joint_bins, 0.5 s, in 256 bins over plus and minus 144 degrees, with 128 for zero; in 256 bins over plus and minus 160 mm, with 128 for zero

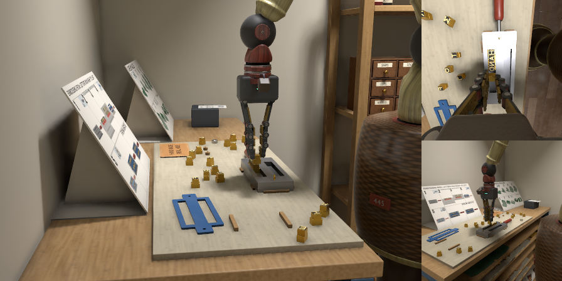R joints 21 10 27 112 0 30 92, 457 -165 927, 0 0 -100, -92 39 0, 14. Torso joints 240. Base. Camera 1088 713 1197, -48 -85 -22, -87 50 -1

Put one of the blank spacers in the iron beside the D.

128 128 128 128 128 127 127 19 128 128 128 128
